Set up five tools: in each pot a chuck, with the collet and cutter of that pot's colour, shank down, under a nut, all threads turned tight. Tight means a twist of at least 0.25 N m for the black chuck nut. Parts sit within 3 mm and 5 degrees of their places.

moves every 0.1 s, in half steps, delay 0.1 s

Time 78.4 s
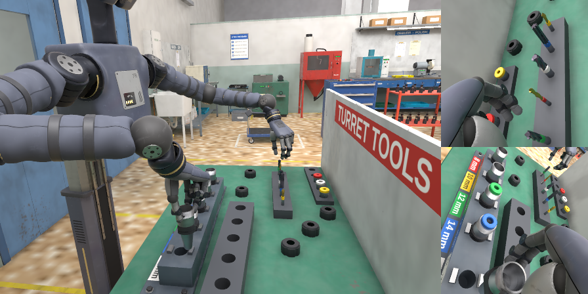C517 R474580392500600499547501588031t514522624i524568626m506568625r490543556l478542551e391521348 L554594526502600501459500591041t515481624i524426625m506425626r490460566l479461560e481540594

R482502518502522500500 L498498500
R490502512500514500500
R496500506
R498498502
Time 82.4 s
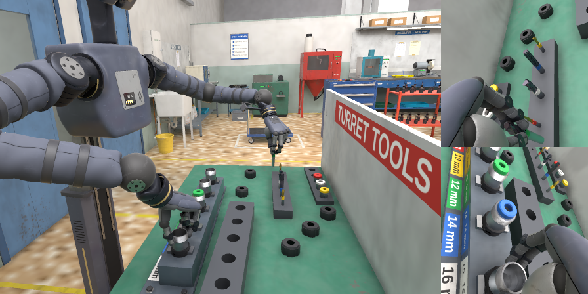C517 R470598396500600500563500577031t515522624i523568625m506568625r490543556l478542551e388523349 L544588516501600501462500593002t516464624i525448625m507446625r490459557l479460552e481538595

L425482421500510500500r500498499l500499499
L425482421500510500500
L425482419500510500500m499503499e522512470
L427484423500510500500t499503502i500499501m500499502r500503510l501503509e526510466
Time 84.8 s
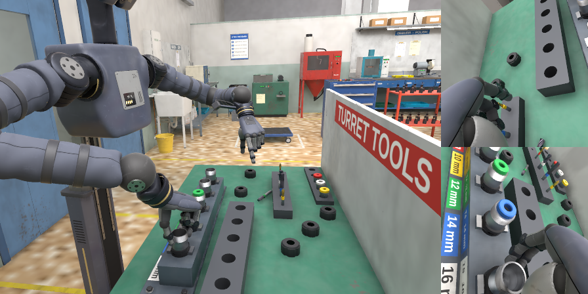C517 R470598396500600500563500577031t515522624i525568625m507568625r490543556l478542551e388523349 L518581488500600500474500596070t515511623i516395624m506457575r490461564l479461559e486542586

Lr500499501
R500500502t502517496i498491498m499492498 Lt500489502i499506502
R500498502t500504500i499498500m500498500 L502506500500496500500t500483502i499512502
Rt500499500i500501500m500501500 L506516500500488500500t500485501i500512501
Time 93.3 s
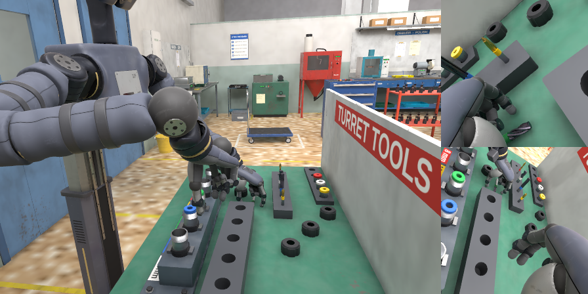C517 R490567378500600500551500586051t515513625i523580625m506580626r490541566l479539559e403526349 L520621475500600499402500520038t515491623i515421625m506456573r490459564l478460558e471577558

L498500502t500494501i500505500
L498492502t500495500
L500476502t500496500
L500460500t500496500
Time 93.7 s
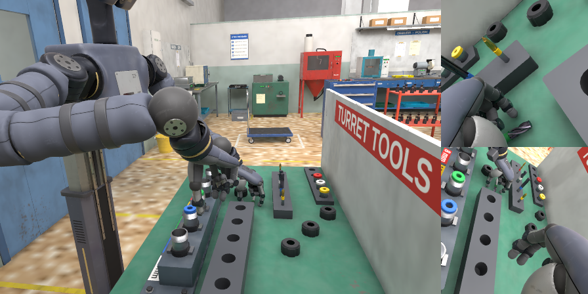C517 R490567378500600500551500586051t515513625i523580625m506580626r490541566l479539559e403526349 L519620475500600500402500520029t515484625i515426626m506456574r490460566l479461560e471577558

L500450500t500499500i500502500
L500448500t500495499i501507499m500500499r500500499l500500499
L500458500t500498500i500500499m499500500r500500501l500499500
L500472500i500498500l500499500
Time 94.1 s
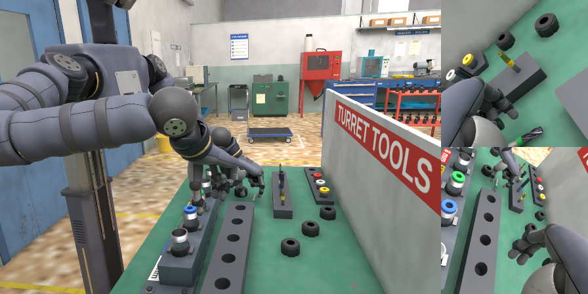C517 R490567378500600500551500586051t515513625i523580625m506580626r490541566l479539559e403526349 L519611475500600500402500520024t515481624i515428625m506456574r490460566l479461560e473576558

L500484500m500500501r500500501l500500501
L500494500
hold
hold
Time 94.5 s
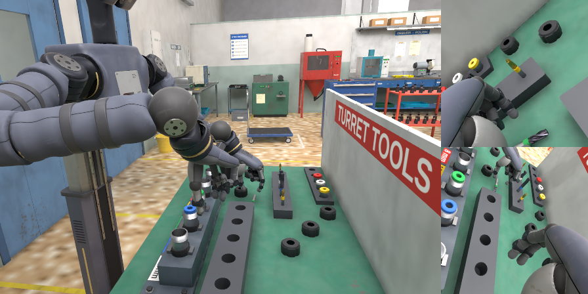C517 R490567378500600500551500586051t515513625i523580625m506580626r490541566l479539559e403526349 L519607475500600500402500520024t515480624i515426625m506456574r490460566l479461560e474575557

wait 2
Li500499500
Lt499506501i499493501
Lt500514501i500483501
Lt500525500i500474499
Lt500525498i500476497
Lt500518498i500485497
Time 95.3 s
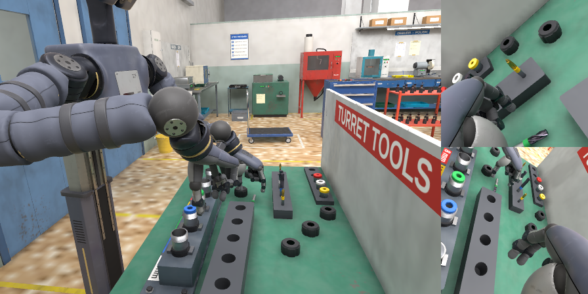C517 R490567378500600500551500586051t515513625i523580625m506580626r490541566l479539559e403526349 L519607475500600500402500520046t515493626i515409627m506456575r490460566l479461560e474575557

Lt500510498
hold
hold
hold
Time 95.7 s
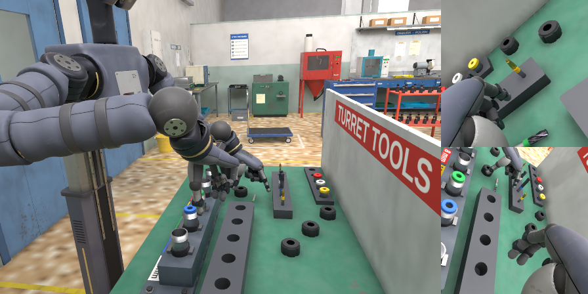C517 R490567378500600500551500586051t515513625i523580625m506580626r490541566l479539559e403526349 L519607475500600500402500520072t515512623i515395624m506456575r490460566l479461560e474575557

hold
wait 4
L500498500500522500500t500493502i500506502
L500498500500546500500t500485502i500516501e518472544
L502500502500574500500t500485500i500516498
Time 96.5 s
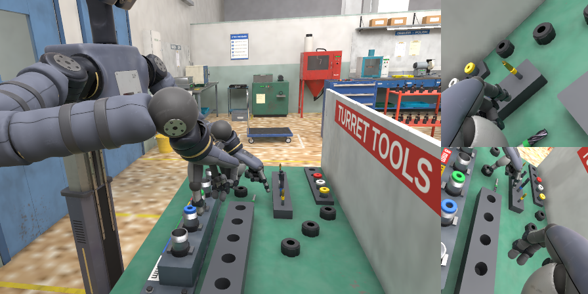C517 R490567378500600500551500586051t515513625i523580625m506580626r490541566l479539559e403526349 L519606475500600500405500531067t515509624i515398625m506456575r490460566l479461560e475574558

L500500502500594500500t500489497i500511495
L500500502500600500500t500492493i501511485
L500498500498600500500t500489486i501511485
L500498498498598500500t500490485i501510488
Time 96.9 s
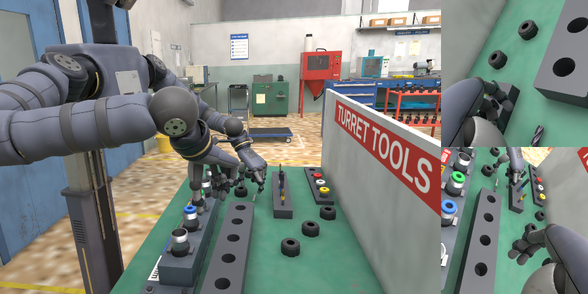C517 R490567378500600500551500586051t515513625i523580625m506580626r490541566l479539559e403526349 L519607475500600501445499583040t515492620i515419615m506456575r490460566l479461560e481563571

L502498498498594500500t501489489i501509496e552434502
L502498500498592502500t501489494e558432484
L504498502500590502500t501490498
L502500500500592500500t500497499i500504500
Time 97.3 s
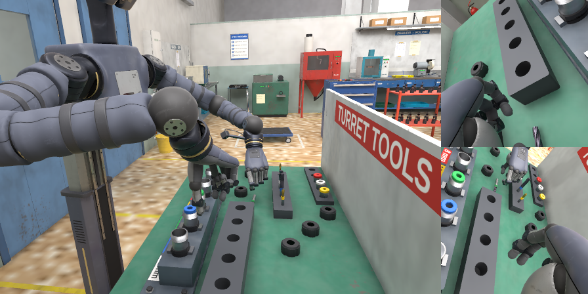C517 R490567378500600500551500586051t515513625i523580625m506580626r490541566l479539559e403526349 L520607475500600501511499599021t516478607i517429608m506456575r490460566l479461560e492550571

L498500498500598500500
L498498498498604500500t500501500i500502500
L500498498500606500500t501498500
L500500500502606500500t501500500i500502499m500500499r500500499l500500499e529476400
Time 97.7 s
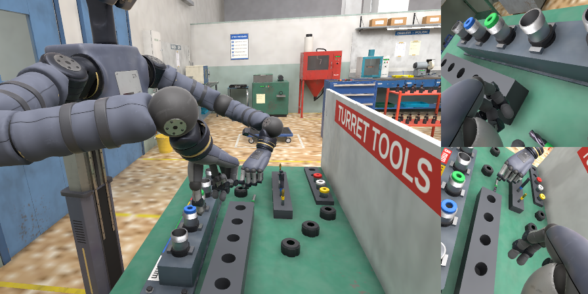C517 R490567378500600500551500586051t515513625i523580625m506580626r490541566l479539559e403526349 L520607475500600500574500567017t516476606i517432608m506456575r490460566l479461560e499548557

L500500500502606500500t500499500i500501500m500500499
L500500500500598500500t500499500i500502499
L500500500502578500500i500499500m500500501
L500504502506554498500t500499500m500500501
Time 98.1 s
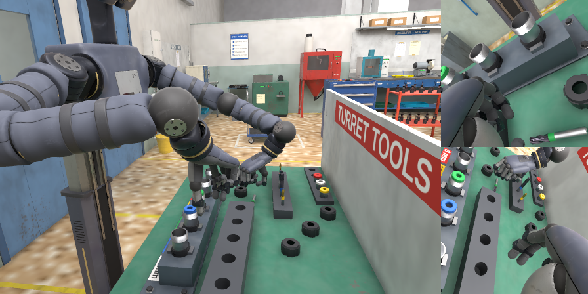C517 R490567378500600500551500586051t515513625i523580625m506580626r490541566l479539559e403526349 L519606475499600499600501500015t517475606i517434607m506456574r490460566l478461559e503543537

L500514502514526498500
L502528506516510496500
L504544510510504498500
L504552512504504500500
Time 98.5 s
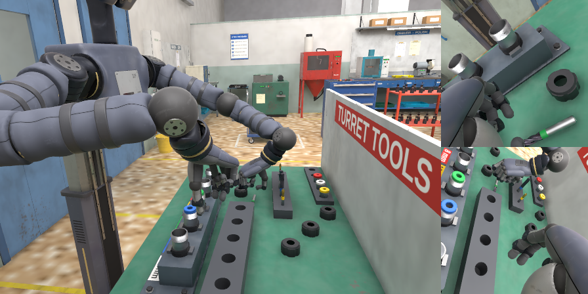C517 R490567378500600500551500586051t515513625i523580625m506580626r490541566l479539559e403526349 L520611476502600508598500481015t517474606i517432607m506456574r490460566l478461559e503542527

L502544510
L502526506500502498500
hold
hold
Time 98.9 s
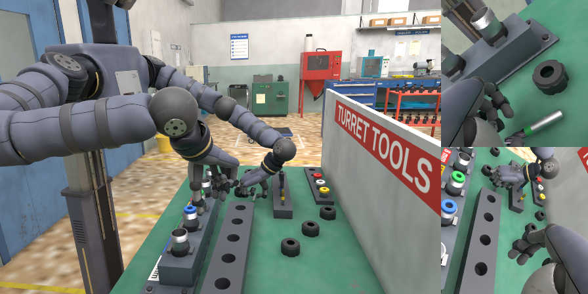C517 R490567378500600500551500586051t515513625i523580625m506580626r490541566l479539559e403526349 L521619478502600509598500479015t517474606i517432607m506456574r490460566l478461559e501546524

hold
L500510500
L498522500e498502488
L498528498
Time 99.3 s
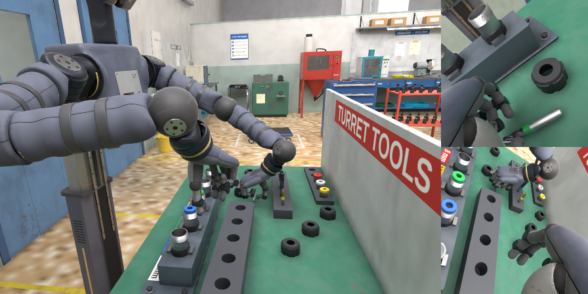C517 R490567378500600500551500586051t515513625i523580625m506580626r490541566l479539559e403526349 L521620478502600508598500479015t517474606i517432607m506456574r490460566l478461559e501546524

L500528500
L500522500
L500512500
L500506500
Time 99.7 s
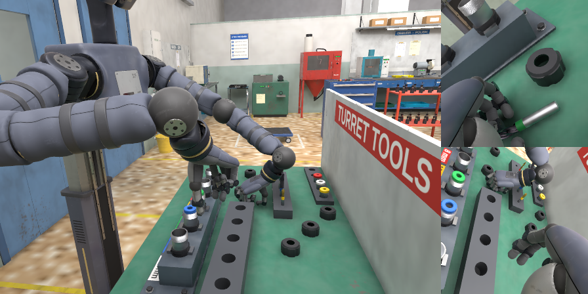C517 R490567378500600500551500586051t515513625i523580625m506580626r490541566l479539559e403526349 L520625477502600508598500479015t517474606i517432607m506456575r490460566l478461559e499547520

hold
hold
Lt500495500i500504500
hold
L500502502i500504500
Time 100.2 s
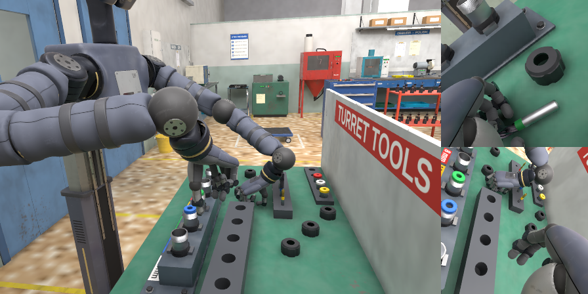C517 R490567378500600500551500586051t515513625i523580625m506580626r490541566l479539559e403526349 L520626477502600508598500479014t517473606i517433607m506456574r490460566l478461559e499548520

Li500504500
Li501504500
Lt501499501i501504501
Lt500497501i500504501
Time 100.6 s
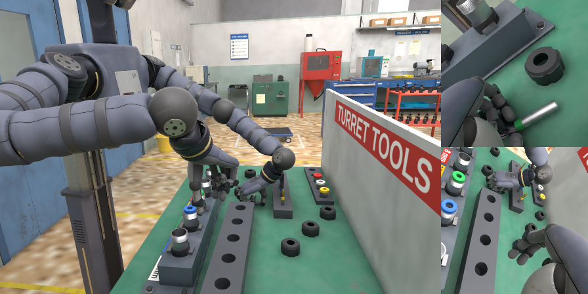C517 R490567378500600500551500586051t515513625i523580625m506580626r490541566l479539559e403526349 L520626477502600508598500479007t517469606i518438607m506456574r490460566l478461559e499548520

Li500504500
Lt500496500i500505500
L500502500t500498500i500503500
L500500500t500500499i500501499m500500499
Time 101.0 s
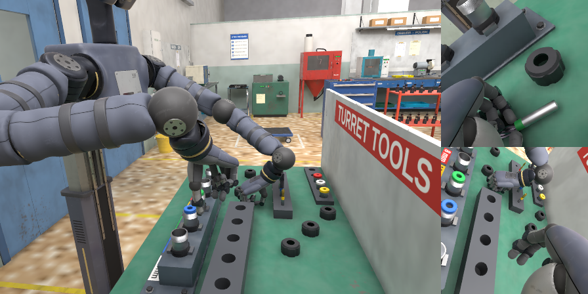C517 R490567378500600500551500586051t515513625i523580625m506580626r490541566l479539559e403526349 L520625477502600508598500479002t517466607i518442608m506456574r490460566l478461559e499548520

Lt501497498i501503498m500500497r500500497l501499498
hold
Lt501496498i501504498m500500497r500500497l501499497
L500500500t500496498i500505498m500500497r500500497
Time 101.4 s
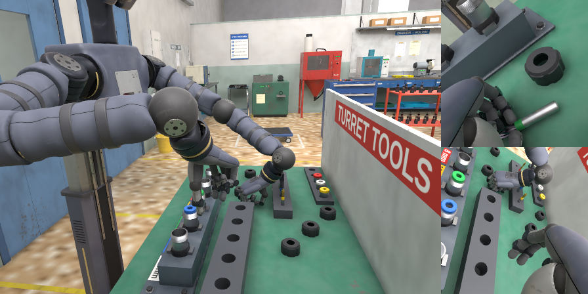C517 R490567378500600500551500586051t515513625i523580625m506580626r490541566l479539559e403526349 L520626477502600508598500479001t518466606i519443607m506456572r490460563l479460558e499548520

L500502500m500500497r500500497l500500498
Lm500500497r500500497l500500498
Lm500500497r500500497l500500498
hold
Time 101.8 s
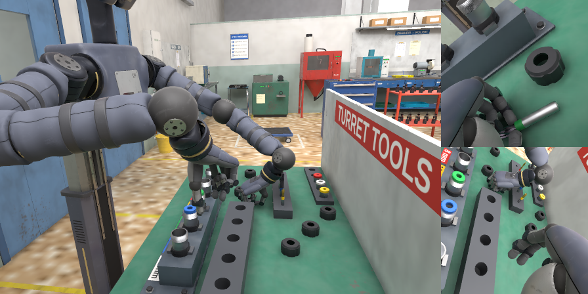C517 R490567378500600500551500586051t515513625i523580625m506580626r490541566l479539559e403526349 L520626477502600508598500479001t517466606i519444607m506456568r490460560l479460554e499548520

Lm500500497r500499498l500499498
hold
Lm500500497l500499498
L500500500m500499498r499499499
hold
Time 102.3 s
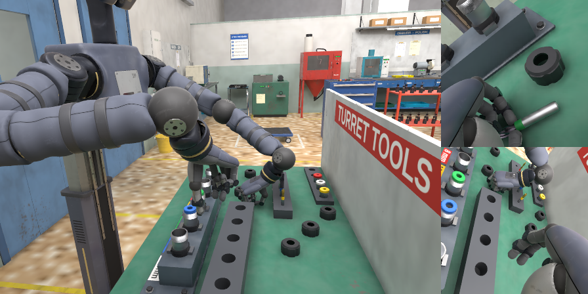C517 R490567378500600500551500586051t515513625i523580625m506580626r490541566l479539559e403526349 L520626477502600508598500479001t517466606i519444607m507456564r490459557l478459552e499548520

hold
Lr500499499
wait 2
L500498500
L500494502
L500486502
L500480502
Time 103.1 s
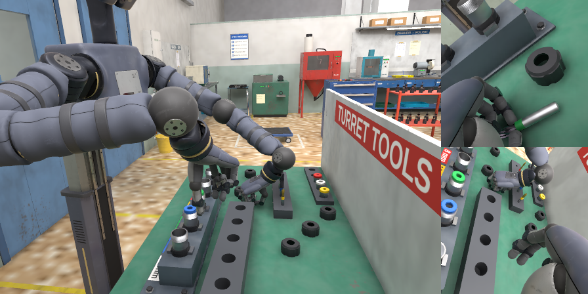C517 R490567378500600500551500586051t515513625i523580625m506580626r490541566l479539559e403526349 L520625477502600508598500479001t517466606i519443607m507455563r490458556l478458551e499548520

L500476500
L500476500
L500476500
L500478500
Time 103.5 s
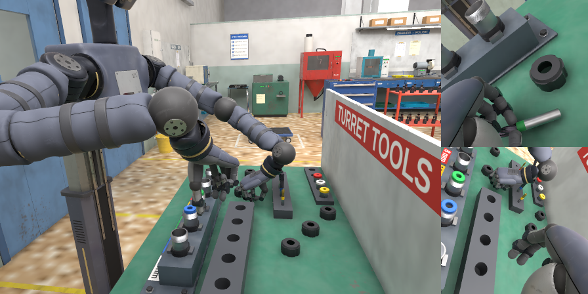C517 R490567378500600500551500586051t515513625i523580625m506580626r490541566l479539559e403526349 L520621478502600508598500479001t517465606i519444607m507455563r490458556l478458551e500546523

L500484500
L500490500
hold
hold
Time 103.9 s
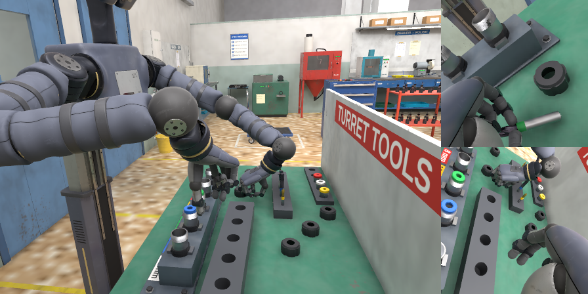C517 R490567378500600500551500586051t515513625i523580625m506580626r490541566l479539559e403526349 L520617477502600508598500479001t517465606i519444607m507455563r490458556l478458551e501545525

hold
L500460502486500504500
L500424504470500508500
L502420508464500508500
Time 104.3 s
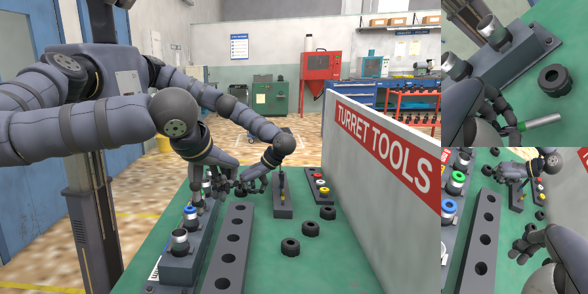C517 R490567377500600500551500586051t515513625i523580625m506580626r490541566l479539559e403526349 L520611477500600502598500479001t517465606i519444608m507455563r490458556l478458551e502544527

L500440510464500508500e507486570
L502466508464500508500
L502488504464500510500
L500502504466500510500
